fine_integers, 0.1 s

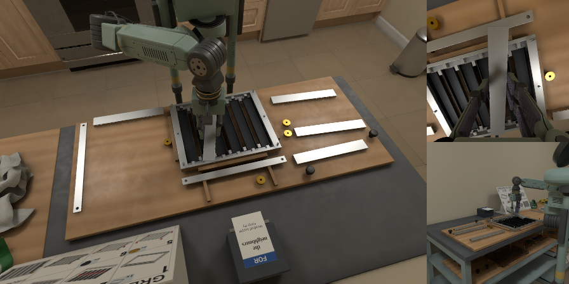R 611 -80 977, 5 -1 -100, -27 -96 -1, 33. Base. Camera 1026 -164 1556, -54 12 -84, 24 97 -1
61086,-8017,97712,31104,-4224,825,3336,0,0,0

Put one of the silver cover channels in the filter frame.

58903,-4393,97203,31395,-1345,832,2634,-9,-3,0
